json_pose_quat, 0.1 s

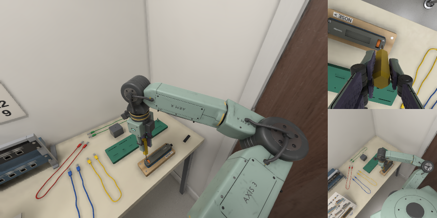R 572 -48 168, 0 0 -100, -70 72 0, 20. Base. Camera 240 -26 566, 79 -25 -57, -30 -95 0
{"arm": {"position": [0.572, -0.048, 0.168], "rotation": [0.000, 0.377, -0.926, 0.000], "gripper": 0.020}, "base": [0.000, 0.000, 0.000]}

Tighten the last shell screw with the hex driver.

{"arm": {"position": [0.575, -0.047, 0.169], "rotation": [0.000, 0.587, -0.810, 0.000], "gripper": 0.000}}
